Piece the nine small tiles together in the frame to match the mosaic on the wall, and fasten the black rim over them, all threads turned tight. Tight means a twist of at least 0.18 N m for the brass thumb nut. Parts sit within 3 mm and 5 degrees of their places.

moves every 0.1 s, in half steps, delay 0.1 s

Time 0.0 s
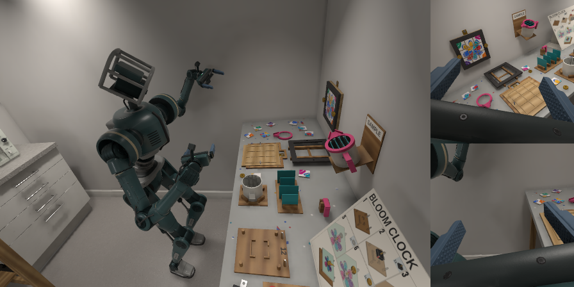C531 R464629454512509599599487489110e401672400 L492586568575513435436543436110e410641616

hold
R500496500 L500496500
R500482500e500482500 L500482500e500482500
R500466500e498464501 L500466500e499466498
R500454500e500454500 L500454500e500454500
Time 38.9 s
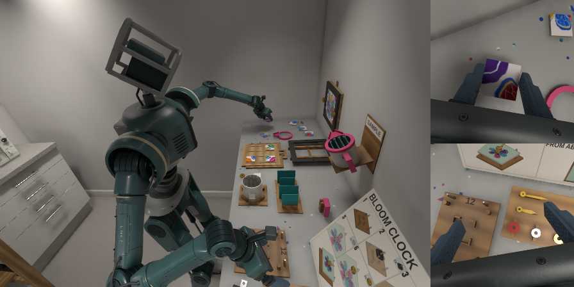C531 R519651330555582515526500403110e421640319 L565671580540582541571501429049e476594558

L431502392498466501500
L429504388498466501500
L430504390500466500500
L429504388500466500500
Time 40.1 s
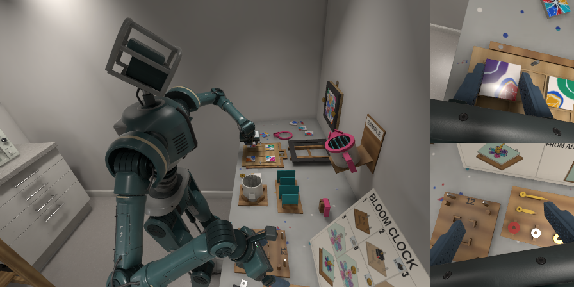C531 R519651330555582515526500403110e421639319 L528677523510582557598500483049e486604551

hold
hold
hold
L500510500
L500522500
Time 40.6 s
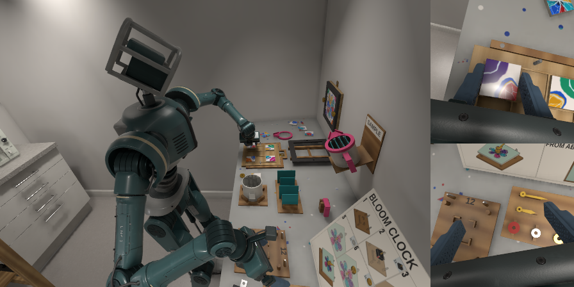C531 R519651330555582515526500403110e421639319 L528678523510582557598500483049e486605551

L499522498
L499516498
L500510500
L500506500499500498507
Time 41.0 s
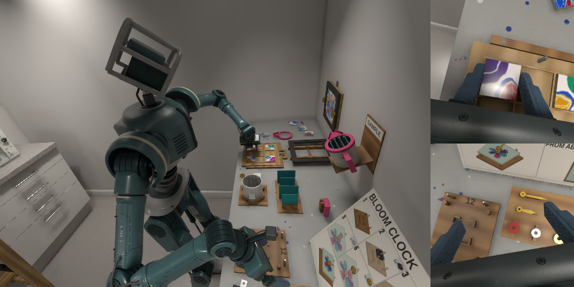C531 R519651330555582515526500403110e421639319 L528682522510582557598500483049e487607550

L500504500
hold
hold
L500498500
L500486500
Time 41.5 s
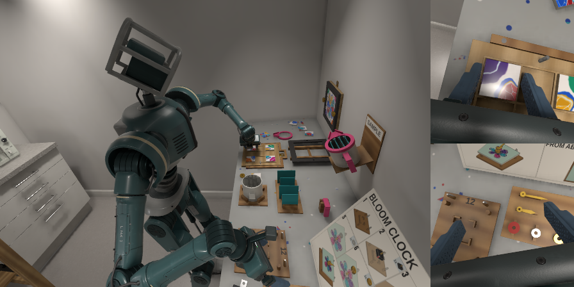C531 R519651330555582515526500403110e421639319 L528683522510582556598500483056e486607550

L500472500
L500458500
L500452500
L500460500
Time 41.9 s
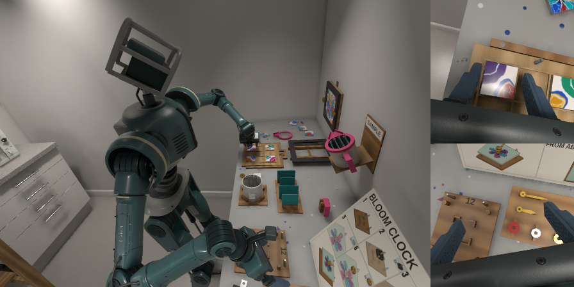C531 R519651330555582515526500403110e421639319 L528676522510582556598499483056e485604552

L500474500
L500488500
hold
hold
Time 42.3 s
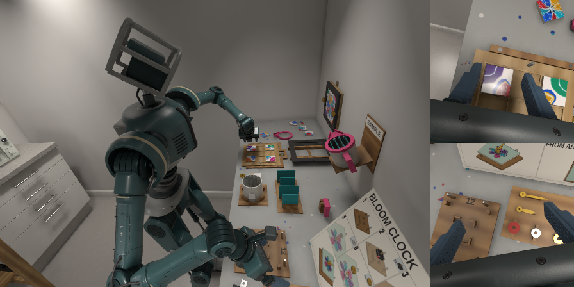C531 R519651330555582515526500403110e421639319 L528671522510582556598500483056e485602552

hold
B501503500
B503508500
B506514500
B508519500
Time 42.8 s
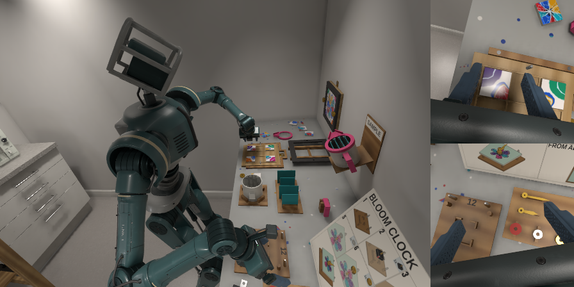C531 R520651332555582515526500403110e422639320 L529671524510582556598500483056e485602554

B510524499
B512528499
B513531499
B514534500
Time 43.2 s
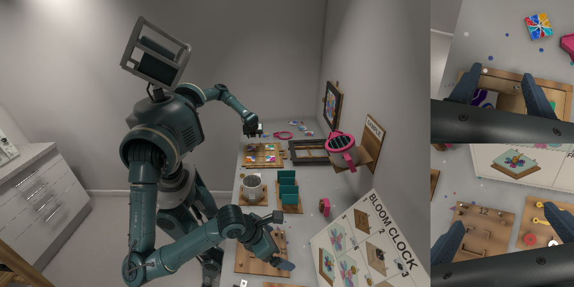C531 R527651343555582515526500403110e430639332 L537671536510582556598500482056e494602566

B515535500
B516536499
B515535499
B514533499
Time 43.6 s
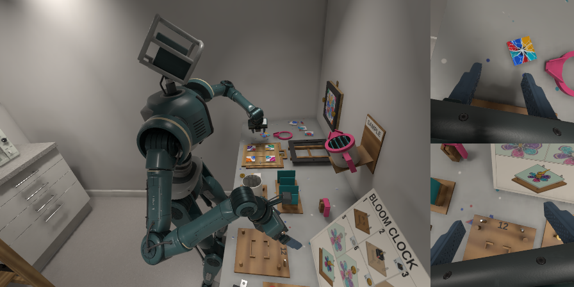C531 R537651358555582515525500403110e439639347 L546671550510582556598500482056e503602580

B513530500
B512527500
B510524500
B508520499
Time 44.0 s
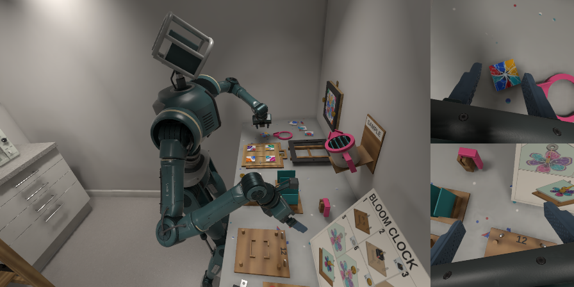C531 R544651369555582515525500403110e446639358 L554671561510582556598500482056e511602592

B506514499
B503508500
hold
hold
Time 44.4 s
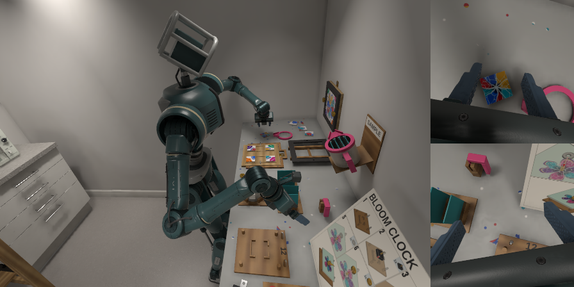C531 R546651373555582515525500403110e449639362 L556671565511582556598500482056e513602595

hold
hold
hold
hold
L500500500500500500508
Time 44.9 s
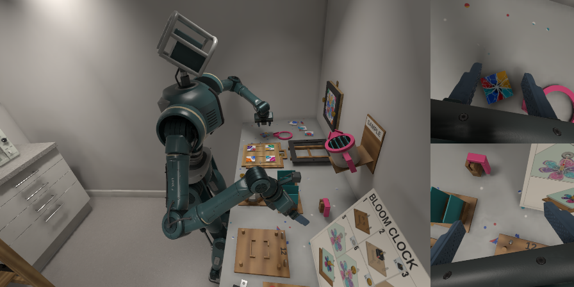C531 R546651372555582515525500403110e449639362 L556671565511582556598500482056e513602595

L508500503500502500500
L520500507498504501500
L549500519498510501500
L577500529496518501500
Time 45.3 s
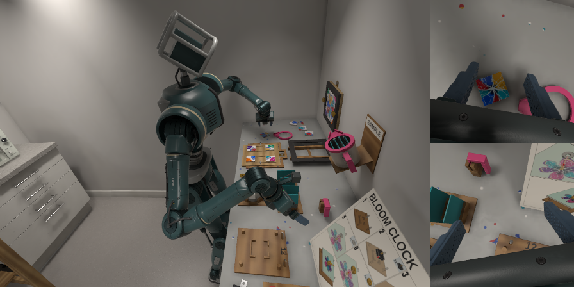C531 R546651372555582515525500403110e449639362 L559671566512583555598500480064e513602595

L599500538494524502500
L612500543494526500500
L620498546494528500500
L619500545494528502500
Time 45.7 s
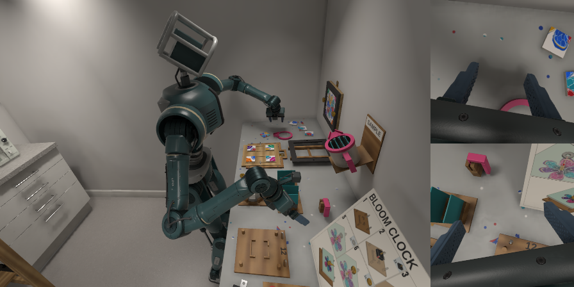C531 R546651372555582515525500403110e449639362 L585671576521585548592500460064e517602593

L617502543494528502500
L609508540494526502500
L586520532496520500500
L558534520497514499500
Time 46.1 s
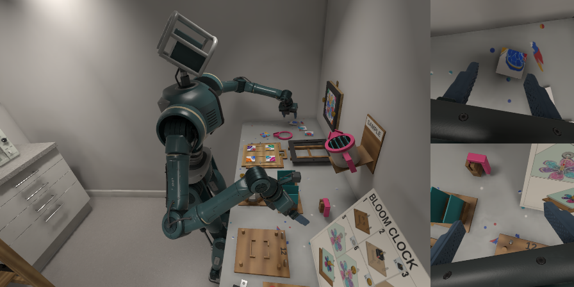C531 R546651372555582515525500403110e449639362 L606672584526587541584500446064e523604588

L530532510
L512522502e511502489
L502510499500502500500
hold
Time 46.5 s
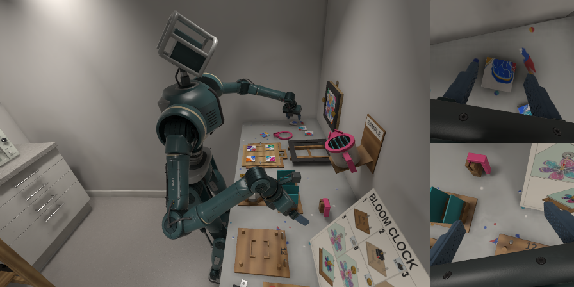C531 R546651372555582515525500403110e449639362 L612678586528587539581500442064e528606583

hold
hold
L501518504500498500500
L503532507500498500497
L503532507502498499500
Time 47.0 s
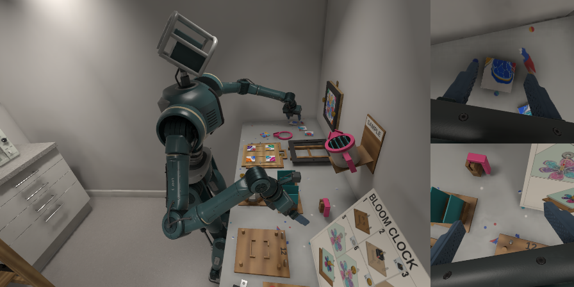C531 R546651372555582515525500403110e449639362 L612679587528588539581500442064e528607583

L502524506502498499495
L499518503500500500500
L498512501
hold
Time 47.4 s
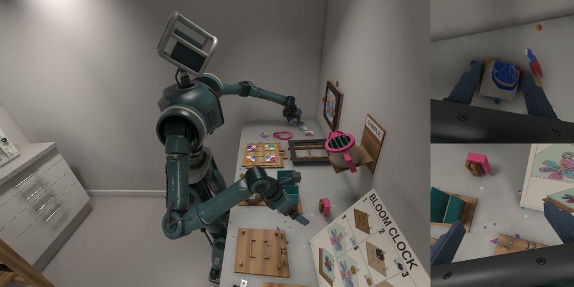C531 R546651372555582515525500403110e449639362 L613686588528587540582500443057e529610581

hold
L502498499500500500490
hold
L500500500
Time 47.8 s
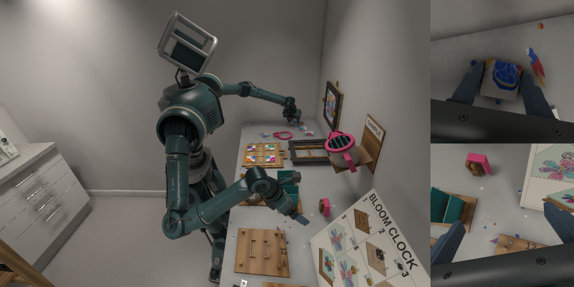C531 R546651372555582515525500403110e449640362 L613686588528587540582500442050e529610580

hold
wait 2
L500468500500500500497
L500438500
L497432499500502500500
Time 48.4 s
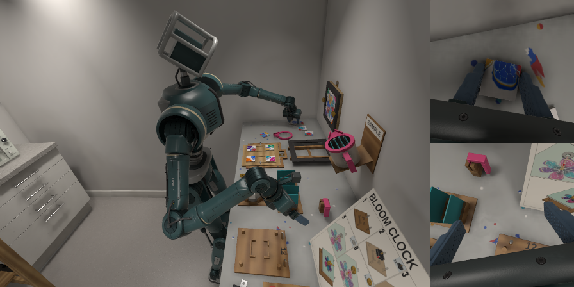C531 R546651372555582515525500403110e449639362 L613681588528587540582500442049e528607583

L495442493498506501500
L481466480495522504500
L467486466490540508500
L451498449488558513500
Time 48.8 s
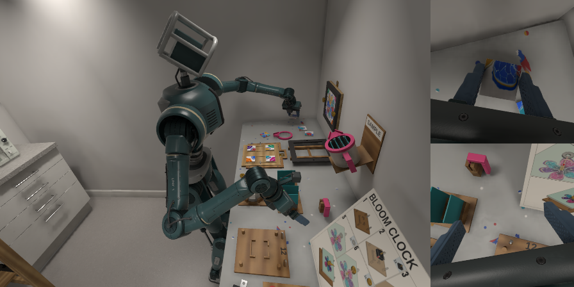C531 R546651372555582515525500403110e449640362 L611671586530588536577500436049e525603587

L442500435489572515500
L434502427492576516500
L431504426493578516500
L431504426497578514500
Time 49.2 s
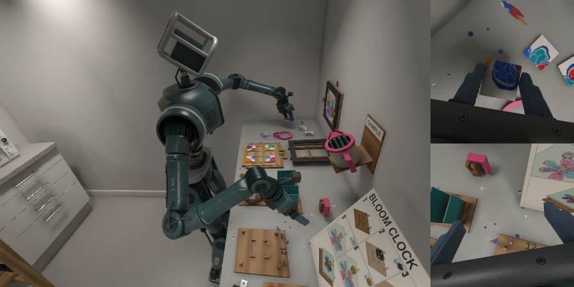C531 R546651372555582515525500403110e449640362 L596671570532594510530501404049e513598596

L431502424499580513500
L428502423499580509500
L430502427500578504500
L425502427501578502500
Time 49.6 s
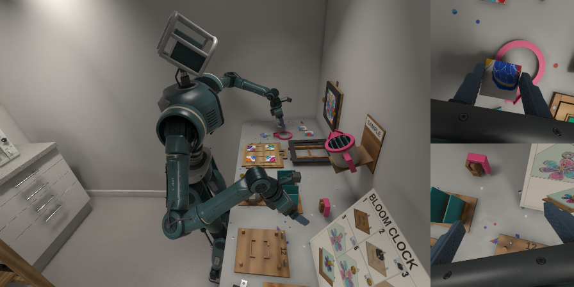C531 R546651372555582515525500403110e449640362 L581672554525596492470500405049e508595599

L428502428499578498500
L426500429493578494500
L426500429491578493500
L424500429488580492500
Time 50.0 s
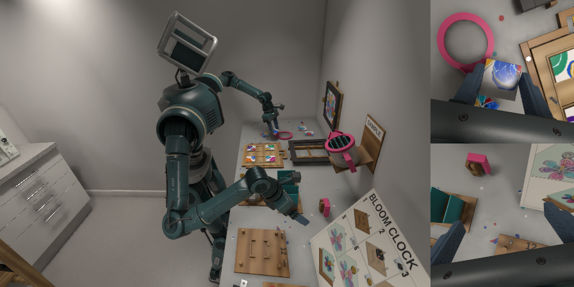C531 R546651372555582515525500403110e449640362 L564672538519595477421500438049e504594601

L425500431484578493500
L426502433481576497500
L430508440482572499500e513506495
L446520453485558500500
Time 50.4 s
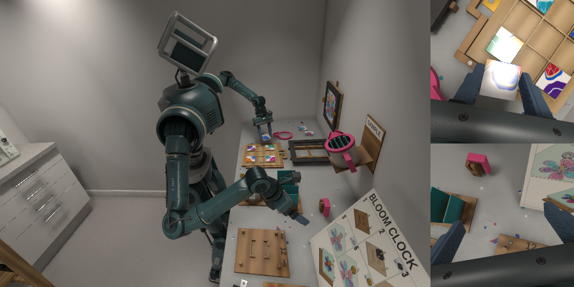C531 R546651372555582515525500403110e449640362 L549672525506592460401500485049e503594602

L463528467489540500500
L481528484494520500500
L493518494
L498508501500502500500
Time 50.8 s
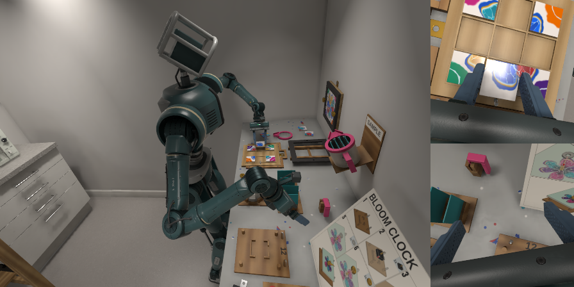C531 R546651372555582515525500403110e449640362 L541677517492588453401500517049e506597600

L500502500
hold
hold
L499506498
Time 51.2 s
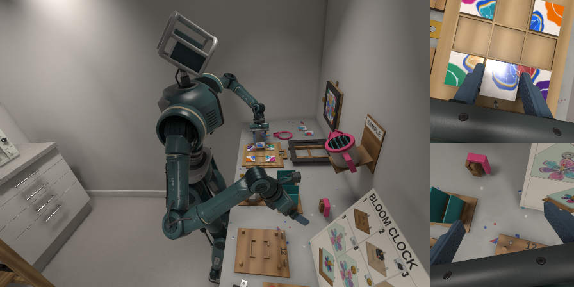C531 R546651372555582515525500403110e449640362 L540678517492588453402500518049e507598599

L499514496
L499516498
L499514498
L500510500500498500500
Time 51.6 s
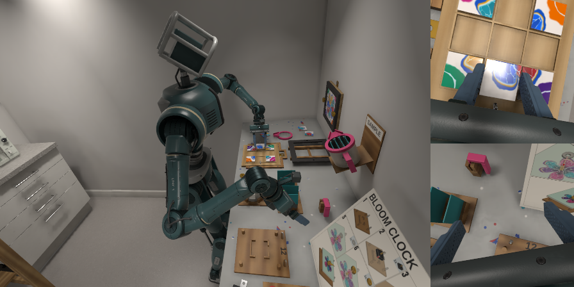C531 R546651372555582515525500403110e449640362 L540680517492588453402500518049e508599599

L500506500500498500507
hold
L500502500
hold
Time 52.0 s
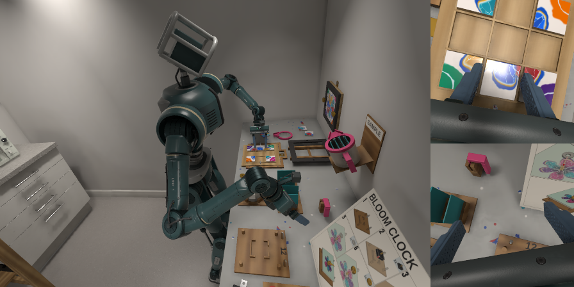C531 R546651372555582515525500403110e449640362 L540682516492588452401500517056e508600599

hold
hold
L498478501
L498454501500500500508
L501448497
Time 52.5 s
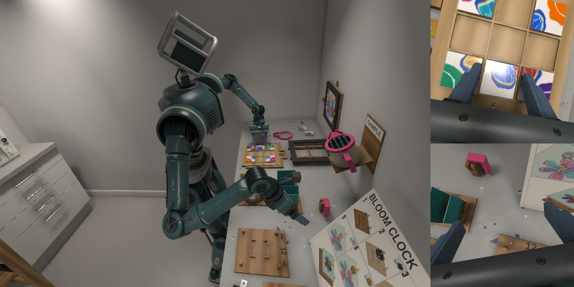C531 R546651372555582515525500403110e449640362 L540678517492588453401500517056e507599599

L498458490
L492474469498500501500
L484490444
L478498418498500501500
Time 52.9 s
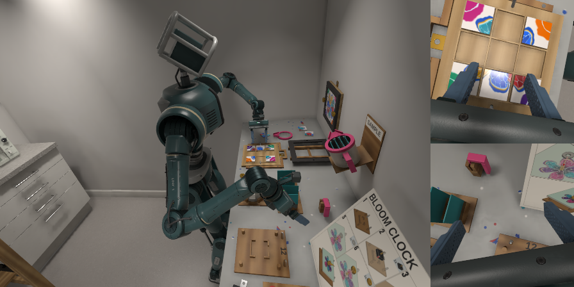C531 R546651372555582515525500403110e449640362 L538671510492587452401500517064e509598599

L470500400496500501500
L467500392
L469500392497500499500e567550436
L468500390496500500500
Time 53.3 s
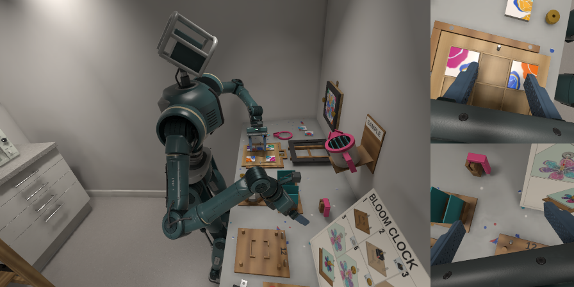C531 R546651372555582515525500403110e449640362 L532671490491586451401500517064e518607591

L469500392496500501500
L469502396496500501500
L471506402
L478522425
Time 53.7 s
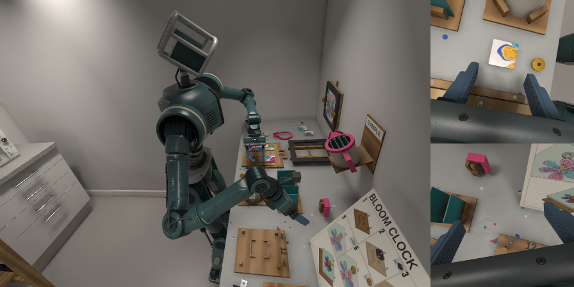C531 R546651372555582515525500403110e449639362 L525671467491585448402500518064e531619573

L485534448498500501500
L491530473
L496518491
L499510498
